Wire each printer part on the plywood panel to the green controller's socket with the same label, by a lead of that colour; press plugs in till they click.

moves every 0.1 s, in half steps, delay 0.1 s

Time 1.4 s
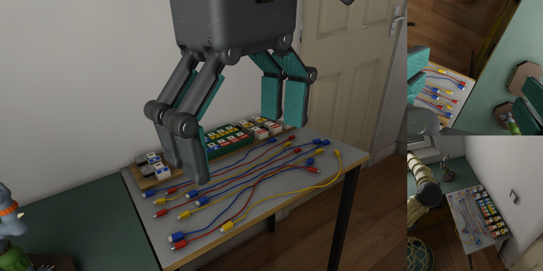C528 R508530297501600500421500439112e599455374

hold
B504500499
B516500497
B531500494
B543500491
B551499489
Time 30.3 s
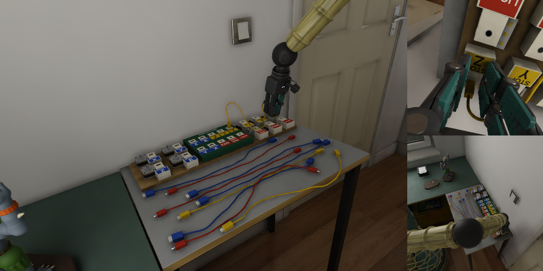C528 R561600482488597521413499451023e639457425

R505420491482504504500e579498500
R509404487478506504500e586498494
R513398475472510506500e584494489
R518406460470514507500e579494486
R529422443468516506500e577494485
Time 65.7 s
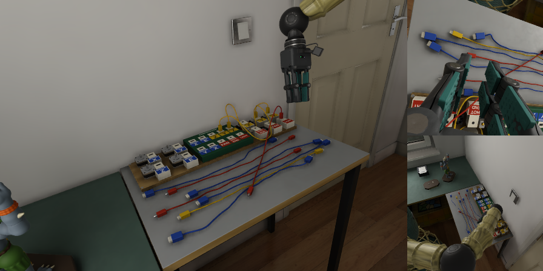C528 R566572429499590456409481463023e661456424

R434528410473516491500e433526522
R434528410473518491500e435530523
R434530410473520491500e437536522
R434530410475520492500e440540521
R434530413475522492500e444546521
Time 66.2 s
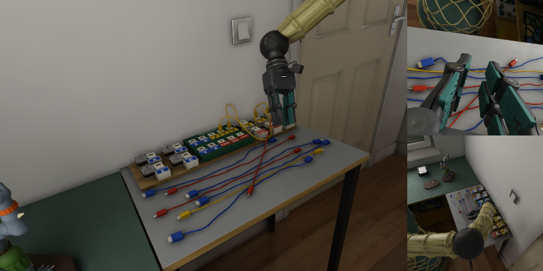C528 R550579407498579438404482480023e647462428

R434528413472524493500e449550521
R439532417472524493500e455558522
R442534424471526494500
R451534437469526495500
R461536453469528495500
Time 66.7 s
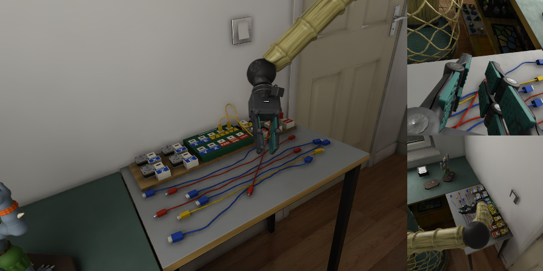C528 R532587384488560421401489506023e632479435

R470538471471528496503
R478538486470528498500
R485538499469528500500
R492540507470528502500
R495536509474524502500
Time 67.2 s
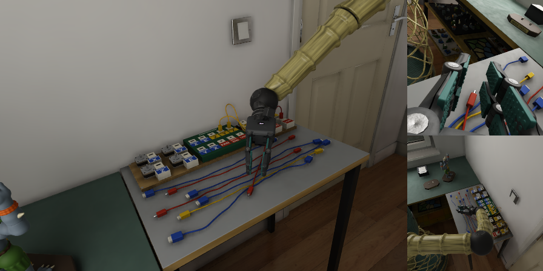C528 R525597379469537413405496532026e638502440

R496528507479520503500
R496518503486514502500
R500510500493506501500
Re511514501
hold
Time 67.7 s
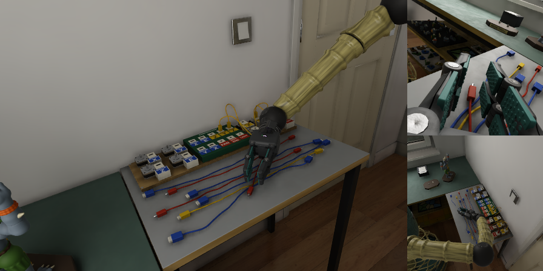C528 R525602380458524413410500544026e642512441

hold
hold
R493504496
R490508493
R488512492
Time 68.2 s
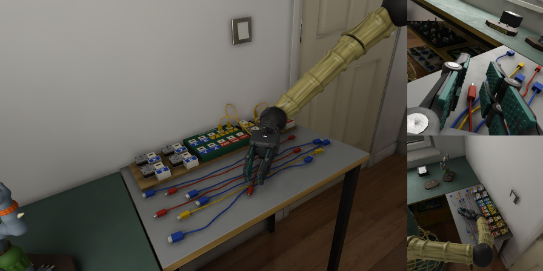C528 R524602380458524413410500544026e643513442

R489514495
R493514496
R497512496
hold
R500502500
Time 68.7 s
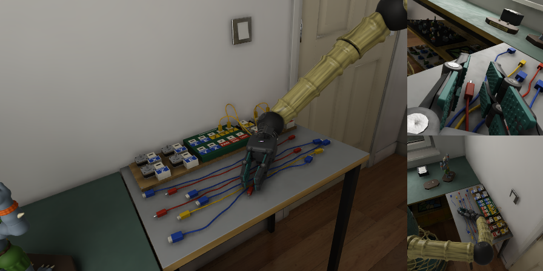C528 R522606379458524413410500544026e640516442

hold
hold
R500500500500500500488
hold
hold
hold
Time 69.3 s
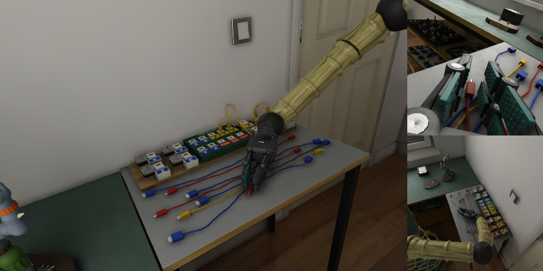C528 R522606379458524413410500544014e640516442

hold
R504498497
R506500496
R506502496
R504504497
R500504500
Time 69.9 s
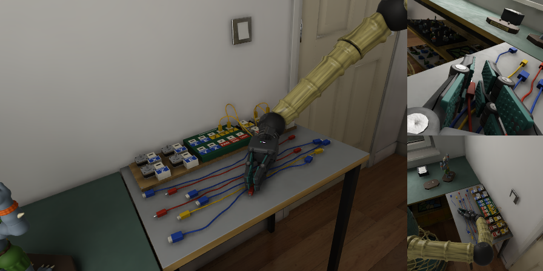C528 R523606378458524413410500544014e641516442

R498502499500500500486
hold
hold
hold
R500496500
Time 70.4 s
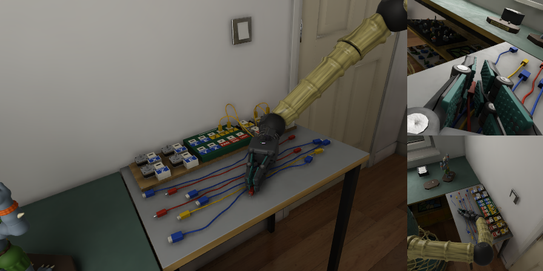C528 R523607378458524413410500544010e640517442

R496480500504498500500
R492464503512496499500
R495456509524492497500
R502456519531490496500
R507464530535486498500
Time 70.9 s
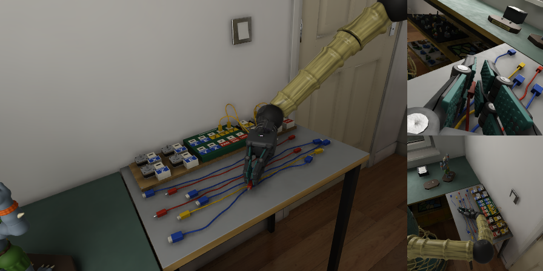C528 R523601379460532414409497541010e639507441

R510476534537484498500
R509484536537484498500
R510488537536484500500
R510490539536482500500e478430477
R511490539536482500500
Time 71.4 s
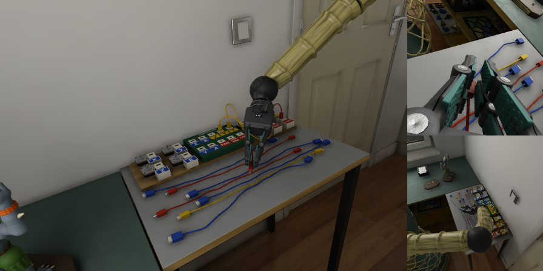C528 R525594389472561426404486524010e633479435

R511492539535482502500
R512492538535480502500
R512494538535480502500
R511494539535480502500
R512494538535480502500
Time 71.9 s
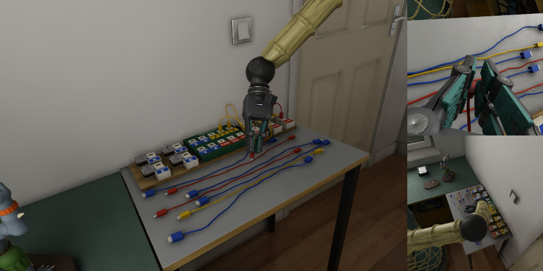C528 R528592399481580443402480503010e629465429

R512494538535480502500
R512494538535482502500
R510494541534482504500
R511496544535482502500
R511500544535482502500e465448455
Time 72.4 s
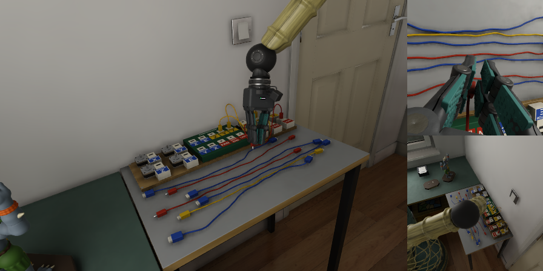C528 R532591411487595470405480477010e621447417

R507500544538484501500e457448449
R506500546538484501500e444448442
R502504548538484501500e425450435
R495510554537486498500e407460430
R480522566537490498500e386480429
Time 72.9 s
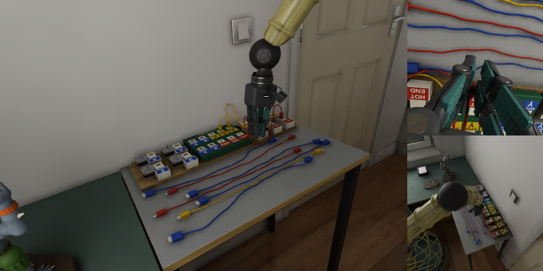C528 R534591424488599501410489458010e605435403

R466528575534492499500
R465522565523494498500
R471512548512498499500
R485504526506500501500
hold
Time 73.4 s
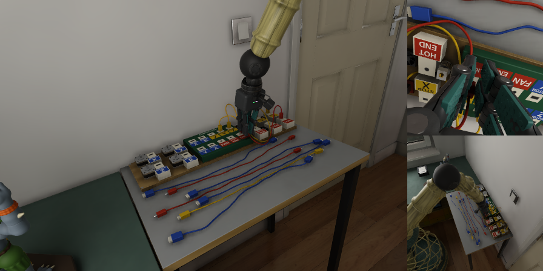C528 R527596440488597520413500452010e587438395

hold
hold
hold
R502504501
R502508501
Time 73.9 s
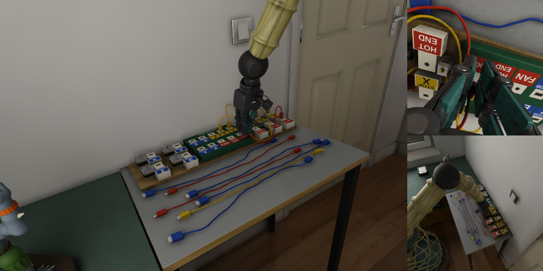C528 R527596440488597521413500451010e586438394

R502510501
R500512500
R500516500499500497500
R500524500
R500530500496500498500
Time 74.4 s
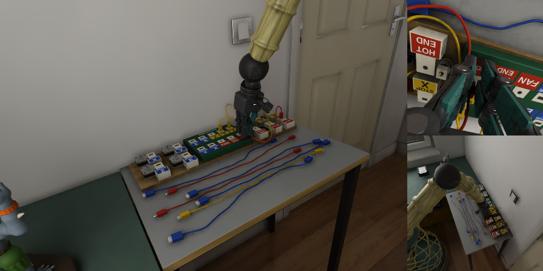C528 R527599440488597521413500451010e584440395

R502532501495500497500
R502528501
R502526501
R502516501498500499500
R502506501500500500500
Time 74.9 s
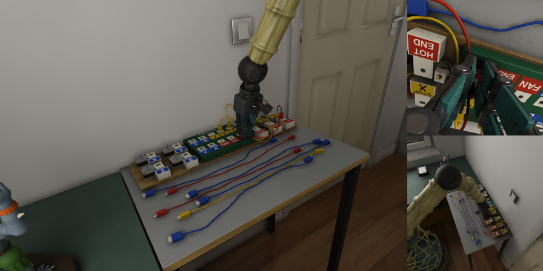C528 R527600440489597521413501451010e584441396

hold
R502504501
hold
hold
R502504501501502503512
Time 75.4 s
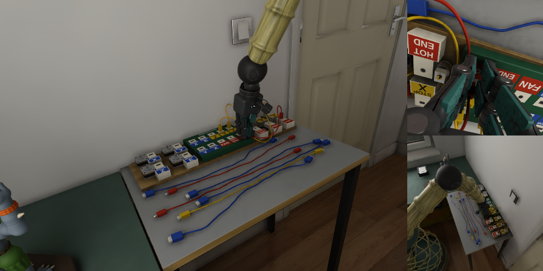C528 R527600441489597520413501451010e585441396

hold
hold
hold
R501492498499502502500
R501468494495504504500
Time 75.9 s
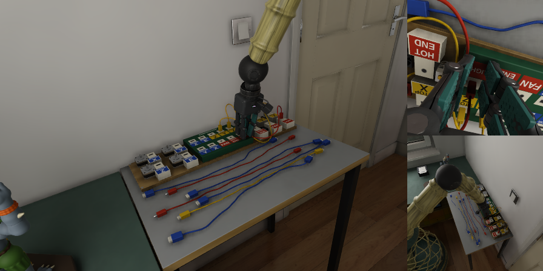C528 R527600441488597521412500452022e585440396

R505436491489508508500e589470527
R506408488485512512500e628464536
R511398483479516514500e642466534
R512398477476518517500
R513414471473520518500
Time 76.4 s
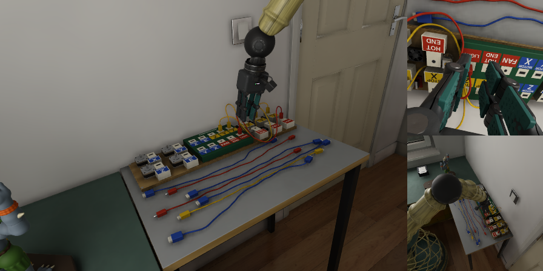C528 R529580437481598510408486462023e608432401

R516440463471522517500
R516466459470522514500
R512486454470524514500
R503500445470524514500
R491508439469524513500
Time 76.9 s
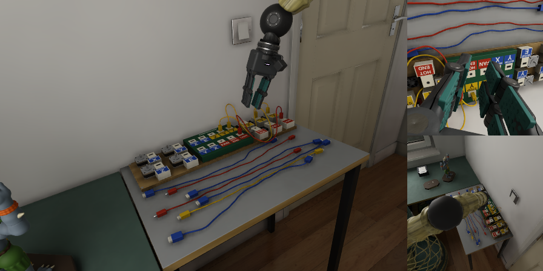C528 R532568425465593489407464491023e638433408

R473514430470522511500e525540535
R460518424470522511500
R451522416470524511500
R442524415470524511500
R437526412470522511500
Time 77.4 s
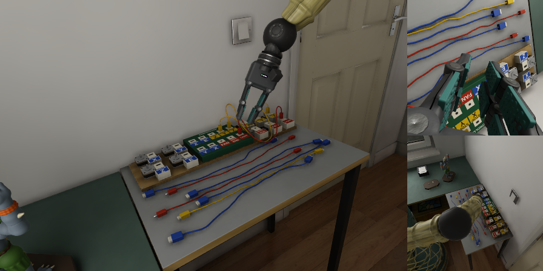C528 R521573404452584474412457522023e637443416

R434528413468522511500
R437528412468522511500
R437528412468522511500
R437528412468520511500
R436530414468520511500
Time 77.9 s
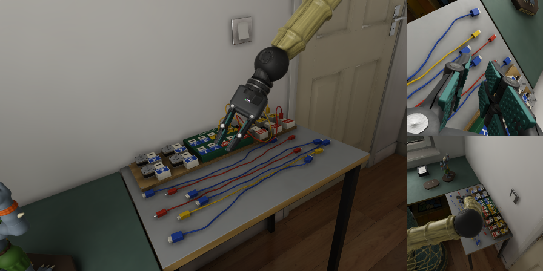C528 R506580384441572464422460548023e629457424

R438530415466522510500
R441530418466520510500
R445532427465520511500
R451534442465518511500
R462536460468518511503e511662532
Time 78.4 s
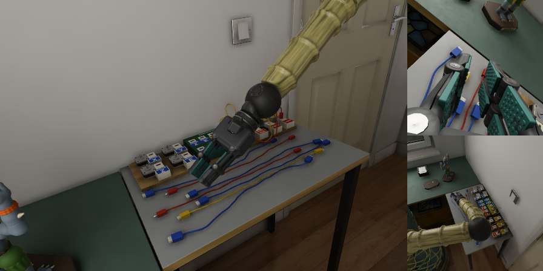C528 R489589361427552456437475574023e620495437

R473534477470516511500e525662522
R480534487470514511500
R486532502472512511500
R491532509474510511500
R493532510475510510500
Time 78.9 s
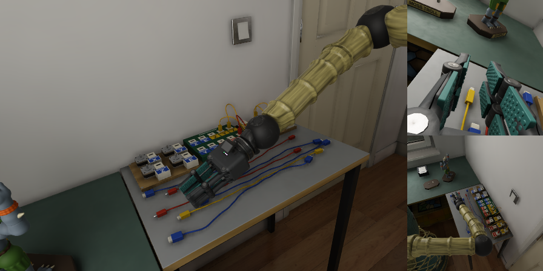C528 R484596358419536454448490585026e626527440

R495530511478508509500
R495524509483506507500
R498514504
R498504499496502503500
R498500499
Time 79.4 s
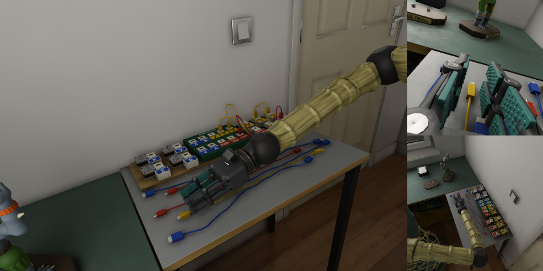C528 R483602360415524454452500588026e637555437

hold
R498502499
R493508496
R487514498
R487520498
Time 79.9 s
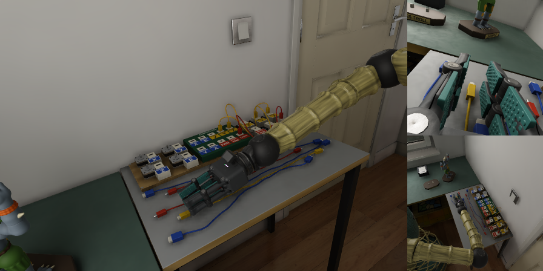C528 R482604360415524454453500588026e636558436

R490520497
R495516497
R497510501
hold
hold
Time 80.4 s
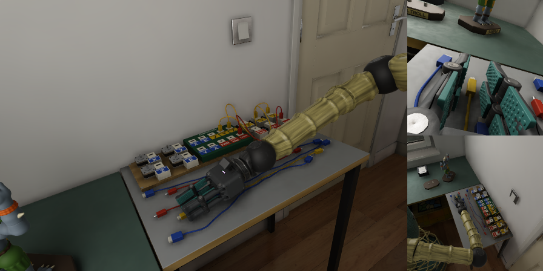C528 R480607360415524454453500588026e635561435

R501500498
hold
hold
R500500500500500500474
hold
hold
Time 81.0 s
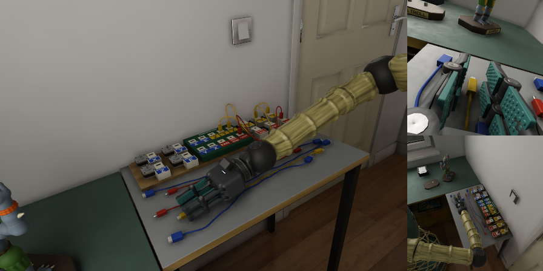C528 R480608360415524454453500588021e635561435

hold
R498498499
R498486499505498498500
R499470497511496496500
R499458502514494494500
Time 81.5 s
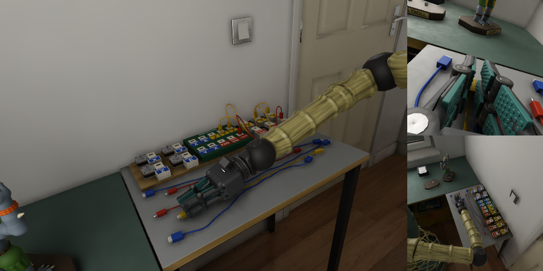C528 R480605360415527454451497587010e633554437

R499456511520492492500
R501454516523490489500
R503456524523488489500
R505458530526486489500
R506458537530486490500
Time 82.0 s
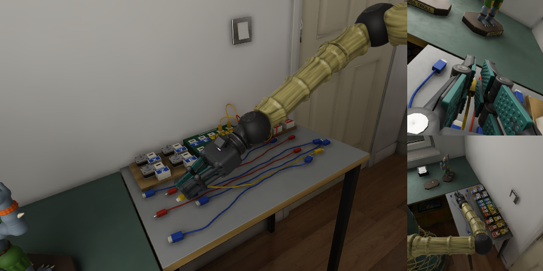C528 R481593365422542453443484580010e624517440

R506454541532484489500
R509454545533480488500
R509458549535480489500
R511464548534480490500
R513472549532478489500
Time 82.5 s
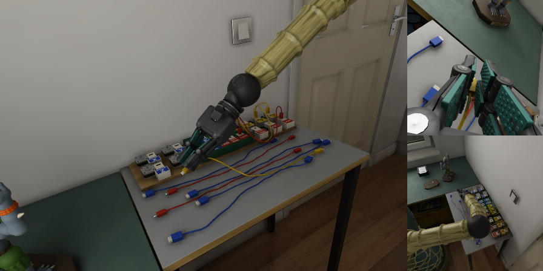C528 R484582377434562457429468562010e617479432

R516476553532478489500e486414461
R516482553533478492500e487428464
R518488554533478492500e486436466
R520492553531476491500e486442466
R521496556532476489500e485450468
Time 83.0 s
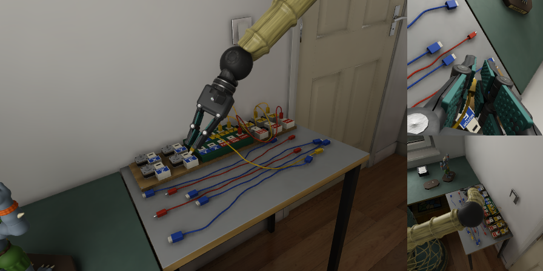C528 R488578390446576464417460538010e615463424

R520500557532476489500e486458470
R522502558531476491500e484464474
R523506561530476490500e486468475
R525506562530476490500e483470476
R525510562530476489500e480474477
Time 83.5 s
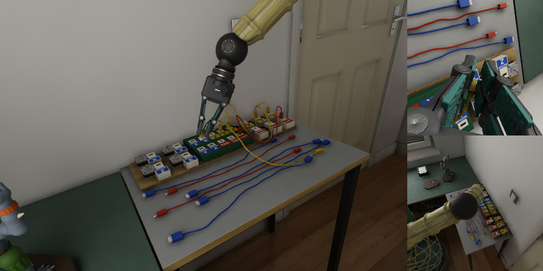C528 R494578407460588477409460507010e612453417

R525512565532476489500e479474476
R525514565530476489500e474478476
R524514564531476487500e472480475
R524518564532476485500e466482474
R522522563530478486500e458486472
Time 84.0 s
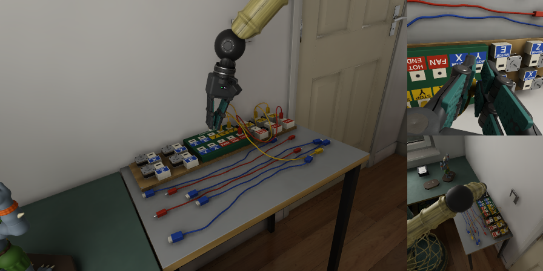C528 R501581424472596495407472477010e608447412

R517528563531478484500e447492471
R510544559529480483500e430502469
R494566555529482483500e406520468
R482570549524484483500e405534474
R476548544516490490500
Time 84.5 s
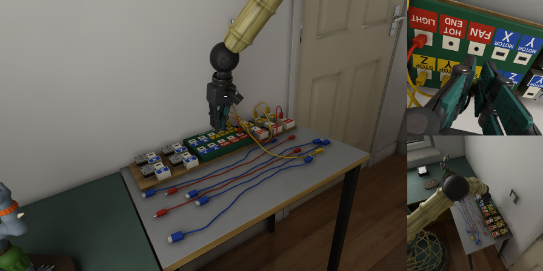C528 R503592441486598516411494455010e593447405

R480520535509494496500
R491506518
hold
hold
hold
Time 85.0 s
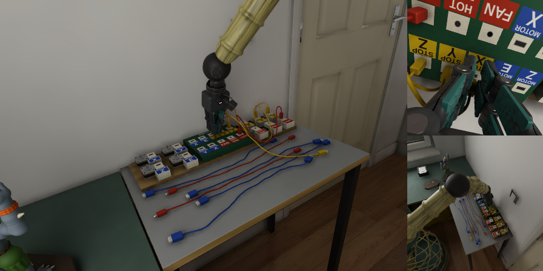C528 R500597447488597521413500451010e584453404

hold
hold
R499502497
R497506496
R498508499
R498510499
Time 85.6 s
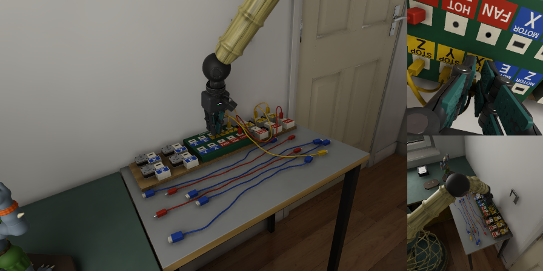C528 R500597446488597521413500451010e583453404

R500516500498500499500
R500522500
R500528500496500498500
R500530500495500497500
R501526498
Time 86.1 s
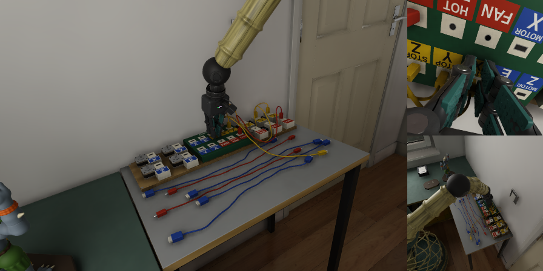C528 R500600446488597521413500451011e582455404

R501524498
R501514498496500498500
R501504498498500499500
R501502498500500500500
hold
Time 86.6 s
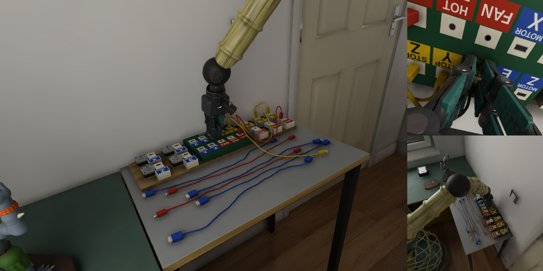C528 R500600446488597521413500452010e582455404

hold
R501502498498500499512
hold
hold
hold
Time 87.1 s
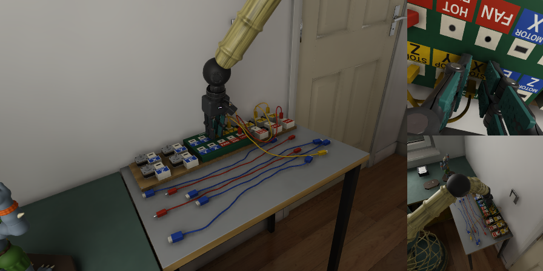C528 R500600446488597520413500451023e582455404

R500496500501500498500
R501474498500498496500
R504448493498496490500e522480500
R505418489497492483500e532470498
R509400487496490478500
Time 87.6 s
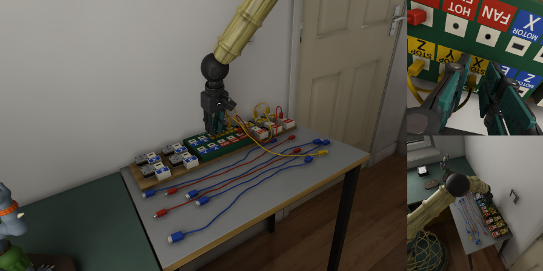C528 R501593445493598519414504450023e586451404

R514396473493488474500
R522402457492486471500
R535426439491482469500e512460472
R546450423490480466500e506468474
R556478416488480467500e500476478
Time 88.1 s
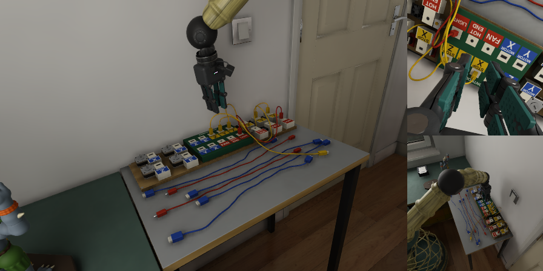C528 R507569434515598514425521438023e590440397

R565496421488480467500e497482480
R574510434488478467500e498492490
R579518450487478469500e498500499
R581522465485478468500e499506506
R583524473485478468500e498510508
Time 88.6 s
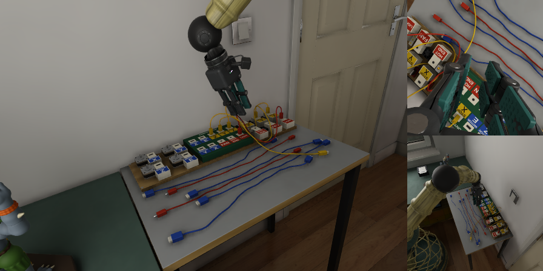C528 R525570418540591509446531422023e591437395

R586528476485478468500e497512510
R588528482487478469500e496514512
R588530486486478470500
R587532488484478469500
R588534491485478468500
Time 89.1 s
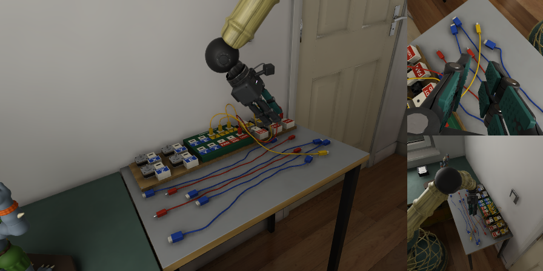C528 R548577413561579509473531409023e590441398

R588534491485478468500e486526515
R585534492484480469503e485530517
R581534494485480468500e480534517
R570536495487480469500
R558538496487482469500
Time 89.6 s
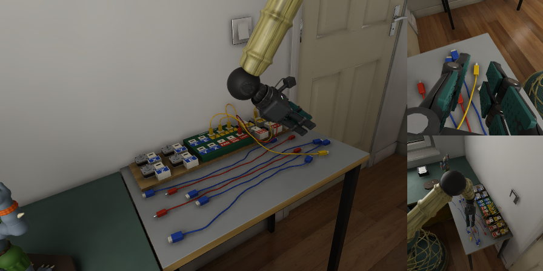C528 R569585411578562512496523403026e587447401

R545540500486482466500
R530540506486482466500
R513544509488484467500e442576509
R503544513489486468500e442584509
R496540512492488471500
